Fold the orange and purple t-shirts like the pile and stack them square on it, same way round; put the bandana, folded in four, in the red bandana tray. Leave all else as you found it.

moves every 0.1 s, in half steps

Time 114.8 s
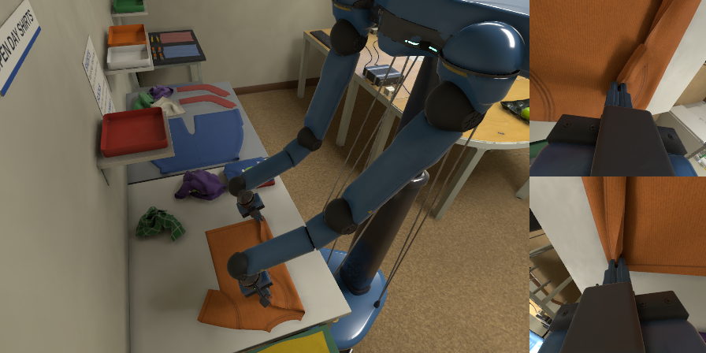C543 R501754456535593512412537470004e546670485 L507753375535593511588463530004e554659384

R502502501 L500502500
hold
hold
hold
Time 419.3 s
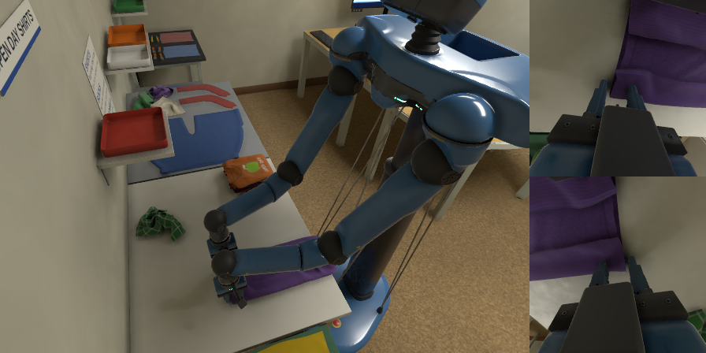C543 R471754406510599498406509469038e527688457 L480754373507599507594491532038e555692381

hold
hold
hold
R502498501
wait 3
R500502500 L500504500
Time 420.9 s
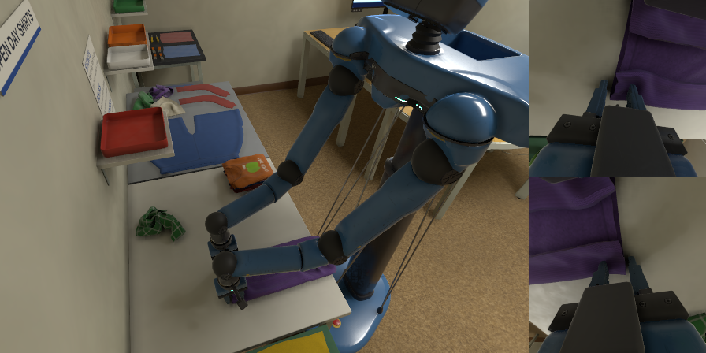C543 R472756405509600498405508469038e527688456 L480756373507599507594491532038e555691381

hold
hold
R502506501500500500462 L498502499500500500462
hold
R500504500
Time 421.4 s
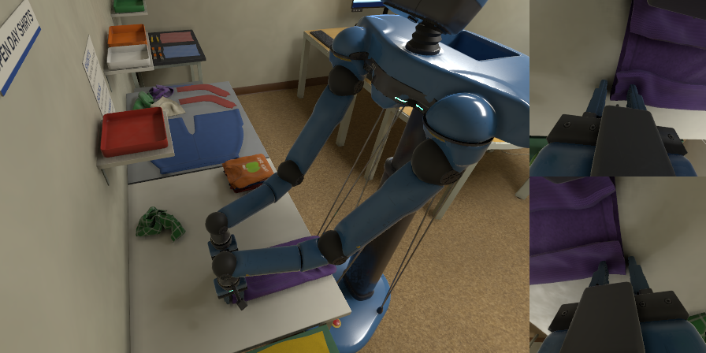C543 R472756405509600498405508469038e528688457 L480756373507599507594491532038e555691381

L500500500
hold
hold
hold
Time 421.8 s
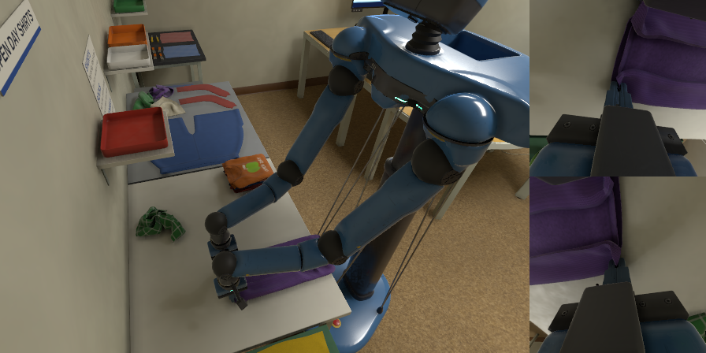C543 R471756405509600498405508469004e527688456 L480755373507599507594491532004e555691381

L500506500
hold
L498504499
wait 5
L500502500
hold
hold
L498504499
hold
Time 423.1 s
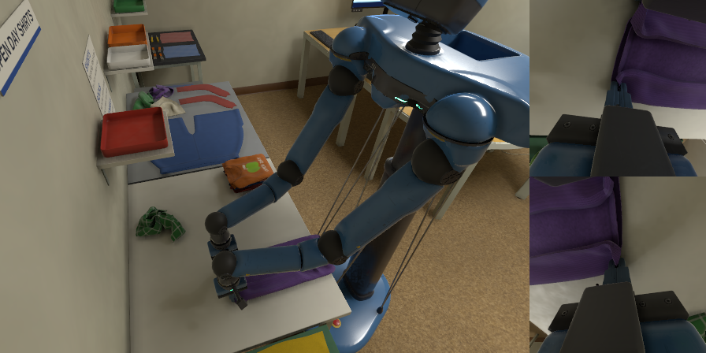C543 R471756405509600498405508469004e527688456 L480755373507599507594491532004e555691381

hold
hold
R503490502498500503500 L503488499499500506500
R507472504497500510500 L506472501495500513500
R511454504493500517500 L513456505493500517500
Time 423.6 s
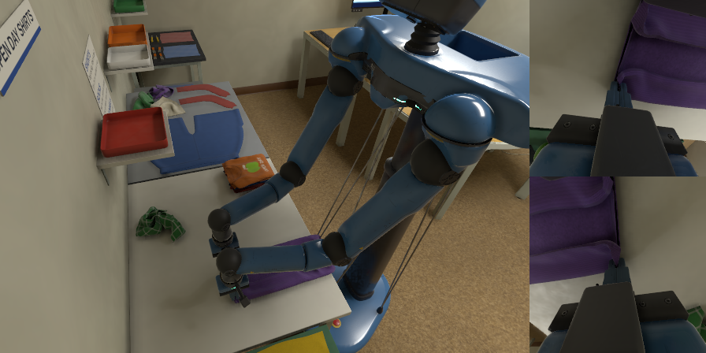C543 R472752406504600496405503468004e530690458 L481752373501600505595498532004e559694382

R519442506491500520500 L519444506493500521500
R525440509493500521500 L525442509494500522500
R528442511494500519500 L531444510494500519500
R531448510494500519500 L533450511494500519500
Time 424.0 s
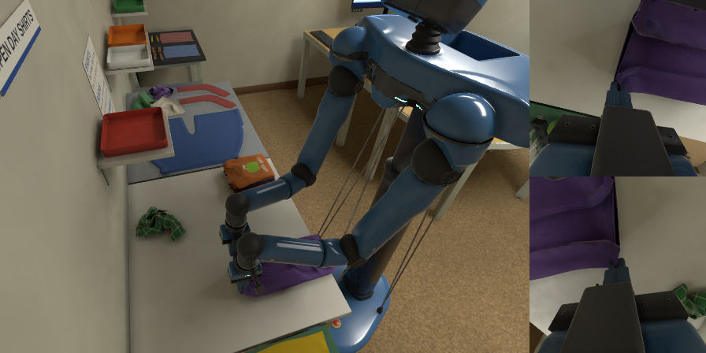C543 R478739408488599490406486469004e541697465 L487739375484599500594515532004e571700384

R534452512494500519500 L536454513494500519500
R540456515495500518500 L542458515492500518500
R544462516494500519500 L546462517492500518500
R548468516494500519500 L550466517494498519500
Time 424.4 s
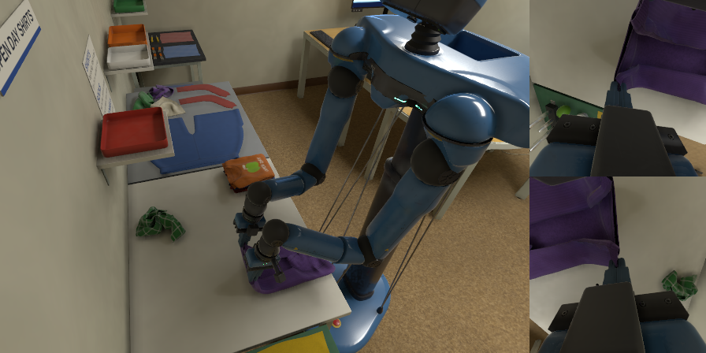C543 R487730411474596486409471470004e552702472 L496730379470595495590530531004e585704387

R550472517494502519500 L554472519494498519500
R549476519494502519500 L554476519494500519500
R551478520494500519500 L554480519494500519500
R554482519493500517500 L555484520495500518500
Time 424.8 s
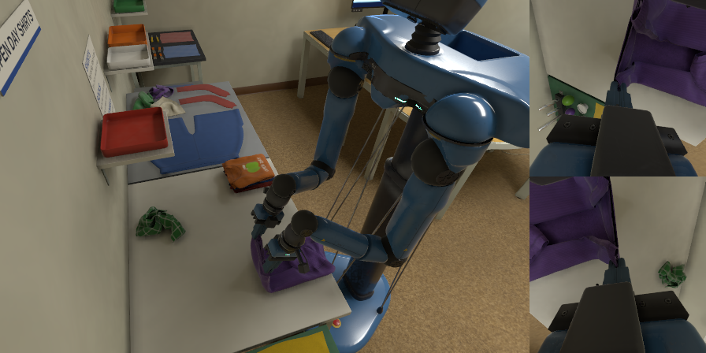C543 R498725415460590481414456472004e563705483 L508725383456590490585544530004e604705388

R552488518493500517500 L555488520496500516500
R544492516494500515500 L548492516495500513500
R534496512497500510500 L537496512496500511500
R519500506499500506500 L519500506
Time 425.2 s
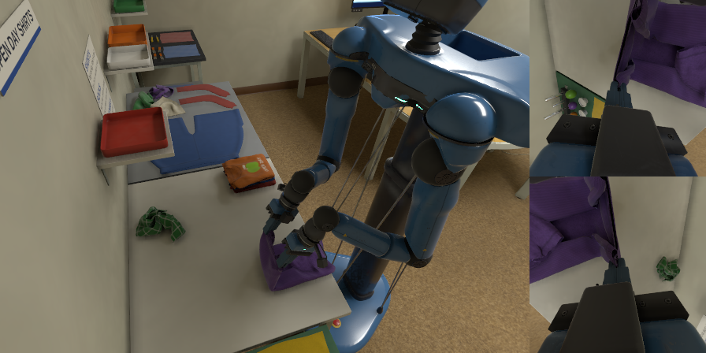C543 R507723418452585478419448474004e571705493 L518723386448585488580553528004e621704387

hold
hold
hold
hold
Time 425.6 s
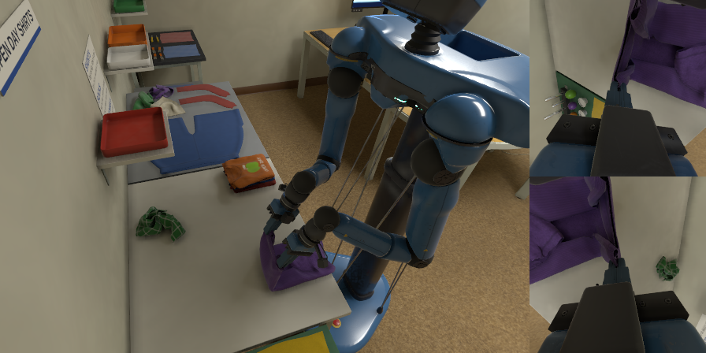C543 R507723418452585478419447474004e571705495 L518723386448585488580553528004e622703386

hold
L502500501
hold
hold
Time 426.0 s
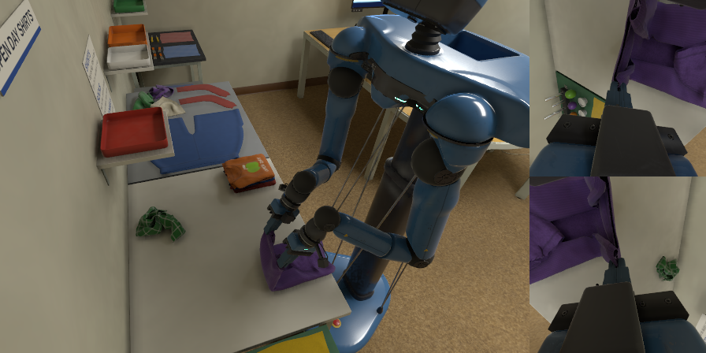C543 R507723418451585478419447474004e571705495 L518723386448585488580553528004e622703386

hold
hold
R498500499 L498500499 B499500500
R496500500 L496500500 B498501500
R494498499 L496500500 B497501500
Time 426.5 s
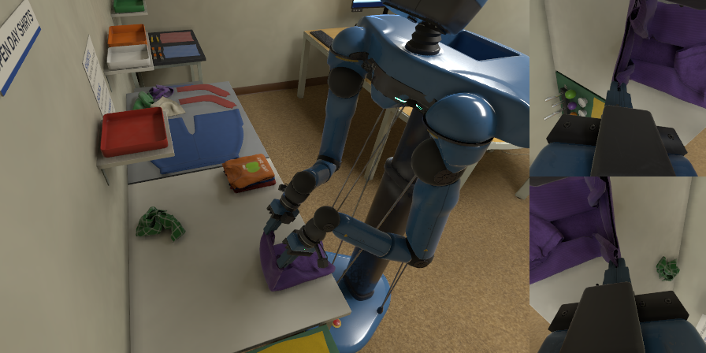C543 R507724418452585478419447474004e572705494 L518724386448585488580553528004e622703386

R492498498 L494498499 B496501500
R491498500 L489498499 B495501501
R488498500 L487500499 B494501501
R487500499 L487500499499500502500 B493501500
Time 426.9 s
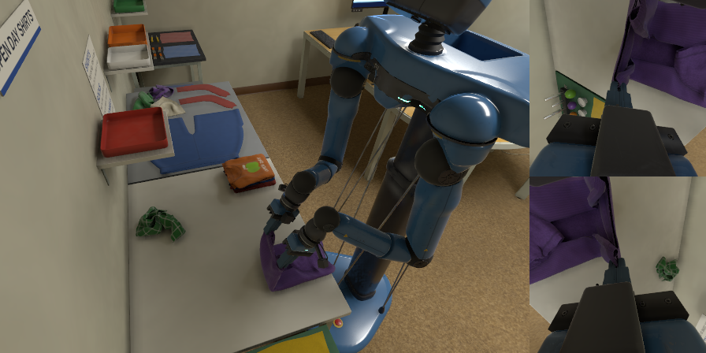C543 R507723417452585478419447474004e573705493 L518724386448585488580553528004e622704387

R485500498 L485498498 B492502500
R483500497 L483498497 B491502500
R481500496 L481500496 B490502500
R479498497 L479500497 B490502500
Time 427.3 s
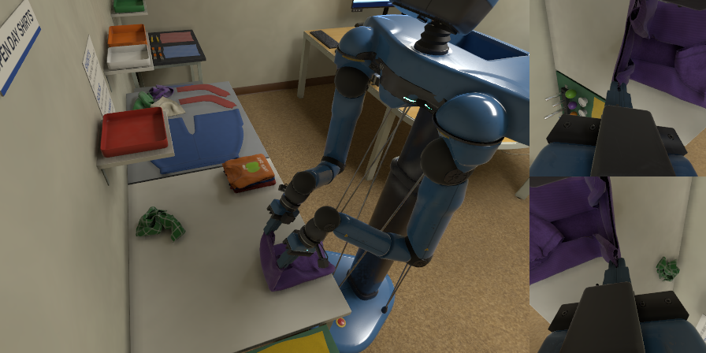C543 R507724417452585478419447474004e576705492 L518724386448584488580553528004e622705388

R476498498 L478498499 B489502501
R476500498 L476498498 B488502501
R476500498 L474500497 B487502500
R474498497 L474500497 B487503500
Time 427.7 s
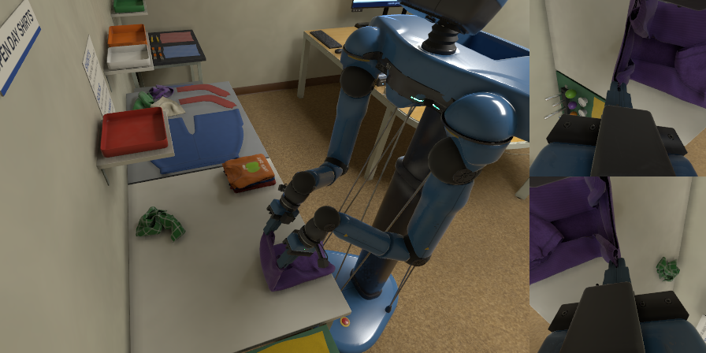C543 R507724417452585478419447474004e579705489 L518724386448584488580553528004e622705389

R472498496 L472498496 B486503500
R471500498 L471498495 B486503500
R470498497 L470500497 B485503501
R470498497 L469500498 B485503501
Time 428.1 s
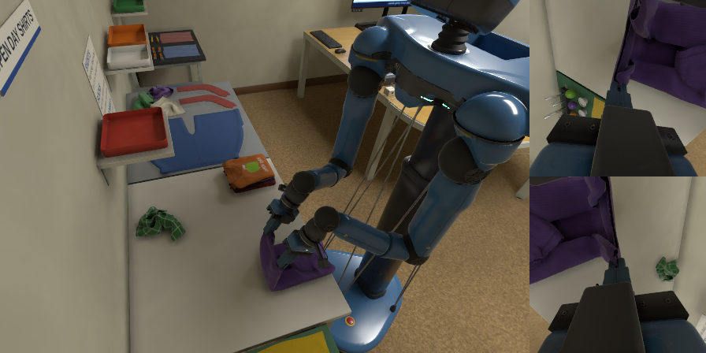C543 R507723417452585478419447474004e582705487 L518724386448584488580553528004e622705390

R468500496 L468498496 B484503500
R468500496 L468498496 B484503500
R468498496 L468498496 B483503501
R468498496 L468500496 B483503501
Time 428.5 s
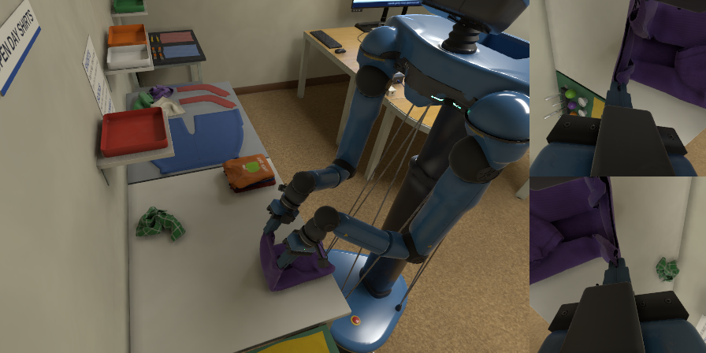C543 R507723417452585478419447474004e585705484 L518723386448584487580553528004e622705391

R467500497 L466500495 B483504500
R467498497500502500500 L467498497 B484504500
R465498496 L467498497 B484503501
R466500495 L465500496 B484503501
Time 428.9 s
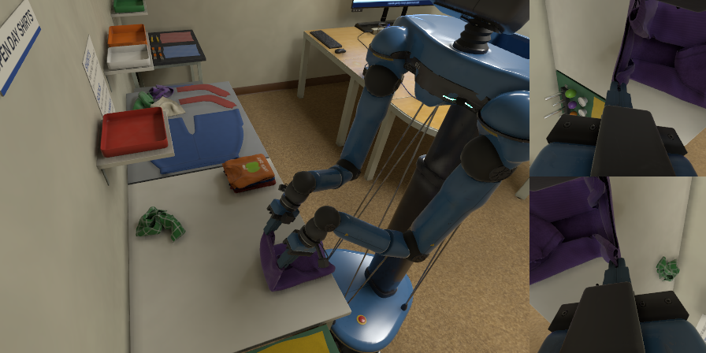C543 R507723417452585479419447474004e588704482 L518723386448584487580553529004e622704392

R467500497 L466500495 B483503500
R468498496 L468498496 B483503500
R468498496 L470498497 B484503501
R470498497 L470498497 B485504501
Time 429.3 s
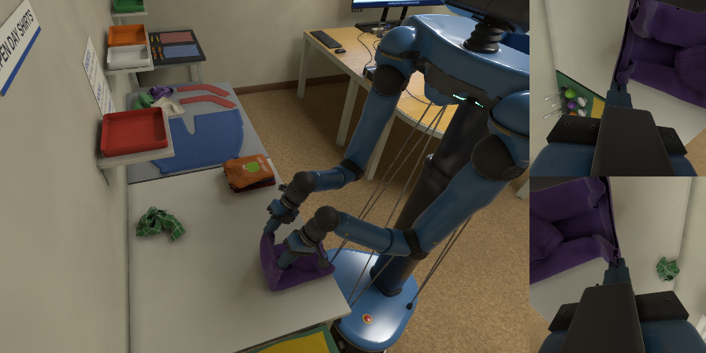C543 R507723417452585478419447474004e591702479 L518724386448584487580553529004e623703393

R470500497 L468500496 B485503500
R468500496 L468500496 B485503500
R470500497 L470498497 B485503500
R473498499 L473498499500502500500 B486503501
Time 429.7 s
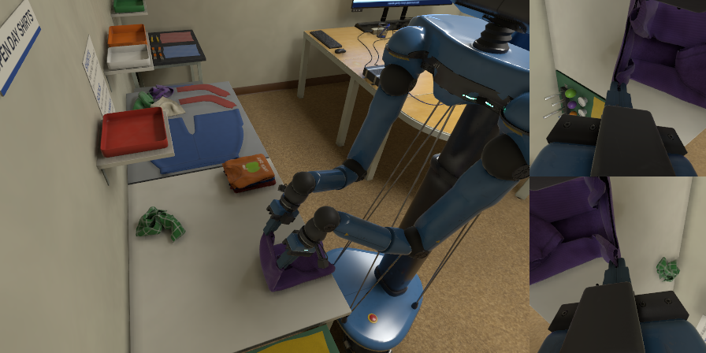C543 R507724417452585478419447474004e593701478 L518723385448584487580553529004e623701394

R474498497 L474500497 B486502501
R474498497 L475498495 B487502500
R476498498 L477500496 B488503500
R479500497 L476500498 B489503500
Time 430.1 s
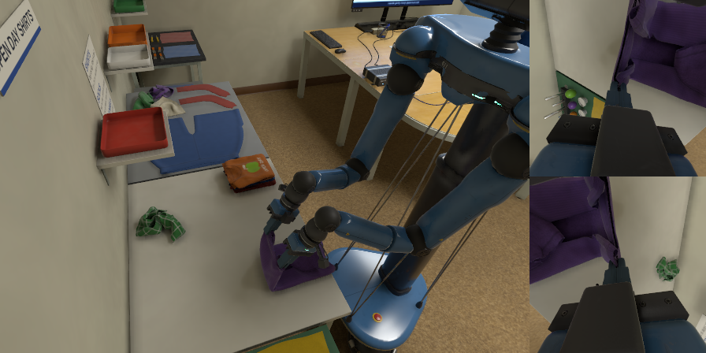C543 R507723417452585478419447474004e595699477 L518723386448585488580553528004e624700394

R480500495 L479500497 B490502500
R480500498 L481498496 B490502500
R482500499 L482498499 B491502501
R485498498 L484500500 B492501501
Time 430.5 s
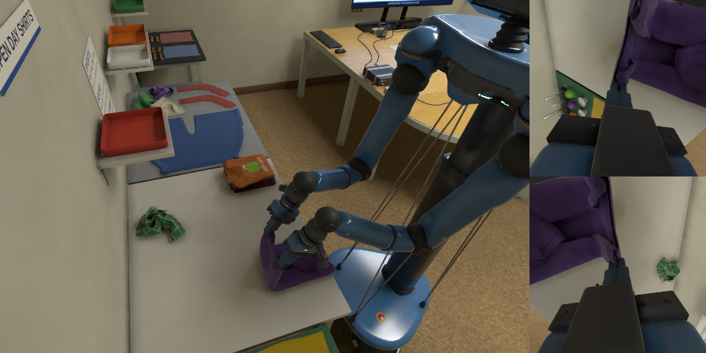C543 R507724417452585478419447474004e597698475 L518724385448585488580553528004e625698394

R488498498 L487498499 B493501500
R487500499 L488500498 B494501500
R489500499 L489500499 B495501500
R492498498 L492500498 B496501500
